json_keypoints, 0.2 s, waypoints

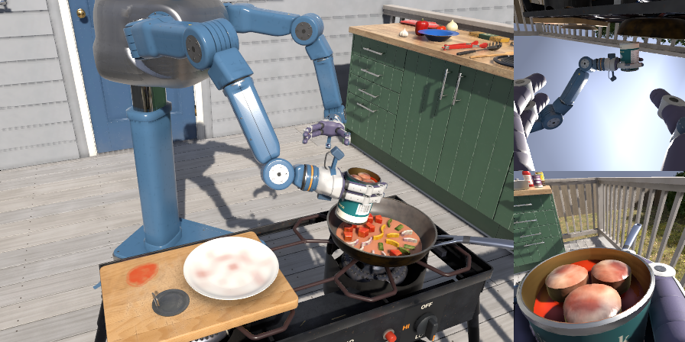R 775 -345 916, 90 40 -17, 40 -91 3, 22, tips 0 -32 143, 12 7 143, -12 7 143. L 564 4 861, 11 -99 2, 99 11 0, 112, tips 0 65 145, 12 -64 147, -12 -64 146. Camera 847 -1213 1394, -35 82 -46, 92 39 0
{"right": {"points": [666.9, -392.1, 936.7, 766.8, -325.7, 916.0, 783.6, -363.7, 917.0], "thumb": [0.0, -31.7, 143.0], "index": [11.5, 6.8, 143.2], "middle": [-11.5, 7.0, 143.2]}, "left": {"points": [550.6, 123.5, 859.4, 629.7, 11.7, 861.3, 498.5, -3.2, 861.1], "thumb": [0.0, 64.9, 145.4], "index": [11.5, -64.4, 146.6], "middle": [-11.5, -64.0, 146.3]}}

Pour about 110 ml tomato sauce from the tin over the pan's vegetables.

{"right": {"points": [667.6, -391.3, 938.7, 768.7, -331.4, 910.9, 779.6, -355.3, 911.5], "thumb": [0.0, -3.7, 134.0], "index": [11.5, -13.8, 133.6], "middle": [-11.5, -14.1, 134.4]}, "left": {"points": [550.0, 123.7, 859.8, 629.3, 11.9, 861.7, 498.0, -3.0, 861.4], "thumb": [0.0, 65.7, 145.5], "index": [11.5, -64.3, 146.7], "middle": [-11.5, -64.1, 146.2]}}
